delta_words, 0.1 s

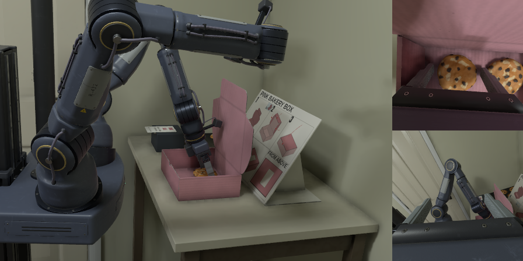R 66 104 1117, -40 7 91, 88 32 35, 110. L 73 567 1404, 36 93 10, 26 1 -97, 97. Base. Camera 587, 2 29 96, 100 -6 0

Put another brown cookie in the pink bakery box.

R right 0 tipaway 0 L left 10 up 30 near 2 tipaway 0 B500500500
